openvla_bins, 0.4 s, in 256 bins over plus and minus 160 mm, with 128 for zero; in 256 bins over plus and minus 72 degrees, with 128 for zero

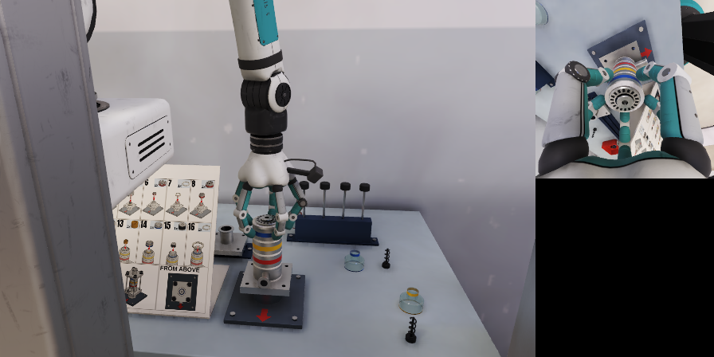R -1 88 784, 1 94 33, -99 4 -9, 65, tips 0 -40 146, 38 -12 146, 24 33 146, -24 33 146, -38 -12 146. Base. Camera 520, -1 -94 -34

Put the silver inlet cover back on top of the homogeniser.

129 88 124 128 128 128 105 128 128 128 129 128 128 128 128 128 128 128 128 128 128 128 128 128 128
